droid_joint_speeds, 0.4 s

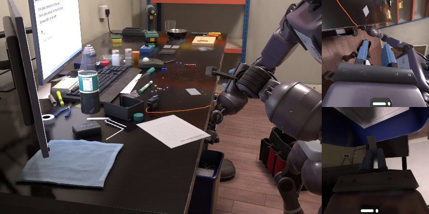R joints 42 47 -38 82 -111 20 136, 626 -230 431, 45 53 -72, -80 60 -6, 14. L joints 29 61 13 133 -65 53 -167, 561 211 904, 19 -95 -27, -44 -32 84, 35. Torso joints 68. Camera 742 1308 1247, 3 -93 -37, -100 -3 0

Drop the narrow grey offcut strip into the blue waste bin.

[0.00, 0.00, -0.01, -0.01, 0.03, -0.01, -0.03, 0.88, 0.00, 0.00, 0.00, 0.00, 0.00, 0.00, 0.00, 0.62, 0.000]
